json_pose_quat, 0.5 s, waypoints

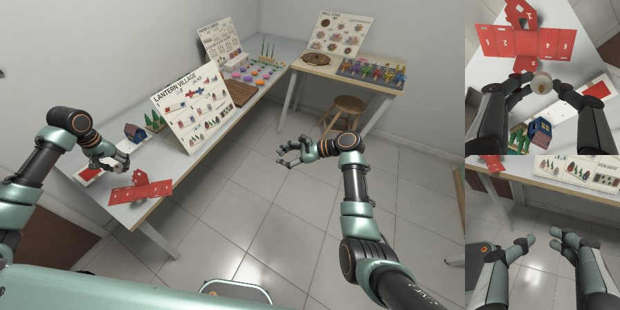R 599 -121 112, 21 76 -61, 98 -16 14, 22, tips 0 -20 145, 12 19 147, -12 19 146. L 461 482 118, 7 0 -100, -32 95 -2, 27, tips 0 23 145, 12 -22 146, -12 -22 146. Base. Camera 129 11 657, 64 8 -77, 13 -99 0
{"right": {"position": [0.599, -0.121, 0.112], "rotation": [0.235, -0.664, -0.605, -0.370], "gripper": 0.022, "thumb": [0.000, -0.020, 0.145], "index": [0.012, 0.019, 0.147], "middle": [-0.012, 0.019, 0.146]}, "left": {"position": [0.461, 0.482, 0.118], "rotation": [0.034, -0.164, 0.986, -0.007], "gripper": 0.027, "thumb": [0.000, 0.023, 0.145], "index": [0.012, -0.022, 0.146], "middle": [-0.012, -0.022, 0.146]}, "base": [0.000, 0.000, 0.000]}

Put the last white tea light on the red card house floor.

{"right": {"position": [0.600, -0.121, 0.111], "thumb": [0.000, -0.020, 0.146], "index": [0.012, 0.018, 0.146], "middle": [-0.012, 0.019, 0.147]}, "left": {"position": [0.430, 0.428, 0.115], "rotation": [0.002, -0.164, 0.986, 0.000], "gripper": 0.013, "thumb": [0.000, 0.013, 0.142], "index": [0.012, -0.015, 0.145], "middle": [-0.012, -0.014, 0.145]}}
